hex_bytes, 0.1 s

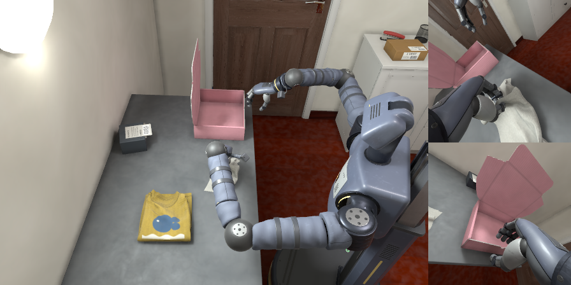R 192 913 1156, -16 98 6, -91 -17 37, 39, tips 15 20 124, 21 74 125, 4 74 125, -13 75 122, -28 76 109. L 58 1028 905, 1 100 2, -25 3 -97, 0, tips 16 -42 122, 21 -56 125, 4 -55 124, -13 -52 122, -28 -54 109. Base. Camera 1879, 1 70 71, 100 -1 0

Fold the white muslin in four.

8008008008008008009778008008008008008008008008008008008008008008007FF7FB7E88097FA800FFF80080080080080080080080080080080C800800800800800800800
